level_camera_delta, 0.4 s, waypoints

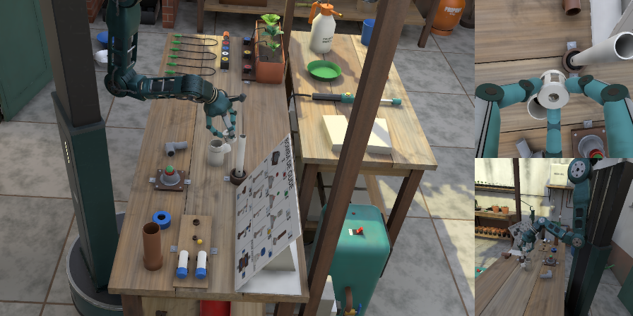R 44 1094 1412, 37 92 -9, -55 14 -83, 33, tips 0 -25 151, 21 12 151, -22 13 151. Base. Camera 1253, 5 65 76, 100 -7 0

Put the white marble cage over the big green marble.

R358518420514533532486t500509497i486491493m514492494 B500500500
